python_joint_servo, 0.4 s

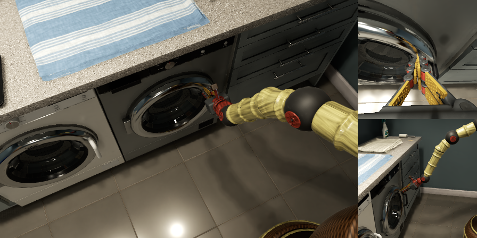R joints 46 71 34 49 -154 30 -23, 582 -655 577, 39 -72 -58, -83 -55 13, 0. Torso joints 181. Camera 566 142 1766, 8 -47 -88, -99 -15 -1
arm.servo_j([0.801, 1.231, 0.594, 0.858, -2.684, 0.522, -0.397])
arm.gripper.move(0.000)
torso.move(0.181)

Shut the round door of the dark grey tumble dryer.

arm.servo_j([0.809, 1.287, 0.535, 0.799, -2.658, 0.471, -0.435])
arm.gripper.move(0.001)
